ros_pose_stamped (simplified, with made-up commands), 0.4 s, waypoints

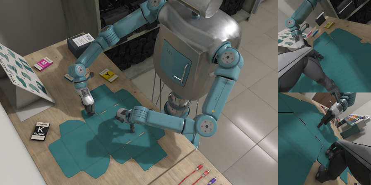R 582 -129 -2, 18 7 -98, 8 99 8, 26, tips 16 18 106, 16 75 107, 6 44 75. L 476 51 12, 0 0 -100, -17 99 0, 73, tips 15 14 123, 15 -105 124, 6 -43 74. Base. Camera 919 648 1169, -42 -48 -77, -79 61 5
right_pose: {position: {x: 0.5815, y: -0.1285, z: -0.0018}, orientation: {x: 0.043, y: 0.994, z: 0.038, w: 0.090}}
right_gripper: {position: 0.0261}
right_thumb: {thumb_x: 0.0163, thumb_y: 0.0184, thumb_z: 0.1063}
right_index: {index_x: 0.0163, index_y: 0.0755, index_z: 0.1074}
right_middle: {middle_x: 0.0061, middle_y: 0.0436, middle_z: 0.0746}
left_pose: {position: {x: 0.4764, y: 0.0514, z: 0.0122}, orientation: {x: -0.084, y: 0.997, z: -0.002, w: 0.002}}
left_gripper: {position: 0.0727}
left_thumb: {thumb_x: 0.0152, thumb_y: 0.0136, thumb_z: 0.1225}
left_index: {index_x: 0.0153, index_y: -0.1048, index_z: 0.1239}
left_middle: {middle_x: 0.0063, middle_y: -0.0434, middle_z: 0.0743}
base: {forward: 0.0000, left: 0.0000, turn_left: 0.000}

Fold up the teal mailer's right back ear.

right_pose: {position: {x: 0.5828, y: -0.1194, z: 0.0047}, orientation: {x: 0.043, y: 0.994, z: 0.039, w: 0.089}}
right_gripper: {position: 0.0260}
right_thumb: {thumb_x: 0.0158, thumb_y: 0.0183, thumb_z: 0.1064}
right_middle: {middle_x: 0.0061, middle_y: 0.0434, middle_z: 0.0749}
left_pose: {position: {x: 0.4763, y: 0.0526, z: 0.0014}, orientation: {x: -0.084, y: 0.996, z: 0.001, w: -0.002}}
left_gripper: {position: 0.0583}
left_thumb: {thumb_x: 0.0142, thumb_y: 0.0038, thumb_z: 0.1255}
left_index: {index_x: 0.0153, index_y: -0.1077, index_z: 0.1230}
left_middle: {middle_x: 0.0063, middle_y: -0.0433, middle_z: 0.0749}
base: {forward: -0.0001, left: -0.0001, turn_left: 0.000}
